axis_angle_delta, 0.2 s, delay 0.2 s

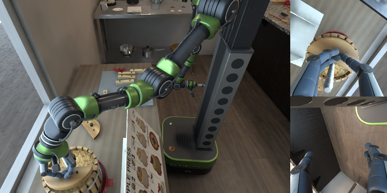R -73 -235 588, -75 -13 -64, 65 -7 -75, 126, tips 0 -75 146, 12 74 147, -12 74 147. L 596 743 1021, -5 13 -99, 86 51 2, 4, tips 0 11 144, 12 -7 145, -12 -13 147. Base. Camera 309 999 1604, 6 -74 -67, -100 -7 0

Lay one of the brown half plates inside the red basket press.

right rotation: 0.74 0.67 -0.04 0.1; thumb: 0.0 0.0 0.0; index: 0.0 0.0 0.0; middle: 0.0 0.0 0.0
left position: 0.3 0.1 -0.4; rotation: -0.12 0.94 -0.32 4.9; gripper: 0.0; thumb: 0.0 -2.0 -1.1; index: 0.0 1.3 -0.6; middle: 0.0 2.3 -1.2
base: 0.0 0.0 0.0
